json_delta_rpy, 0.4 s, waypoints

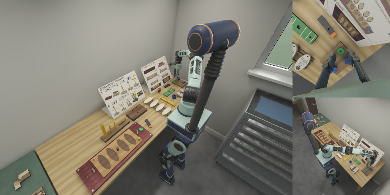R 441 -507 85, 0 -1 -100, 87 -50 0, 45. Base. Camera -225 744 942, 51 -56 -65, -74 -67 0

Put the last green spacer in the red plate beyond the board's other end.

{"arm": {"position": {"x": -4.5, "y": 0.2, "z": -38.4}, "rotation": {"roll": -0.1, "pitch": -0.1, "yaw": 0.0}}, "base": {"forward": 0.0, "left": -0.1, "turn_left": 0.0}}
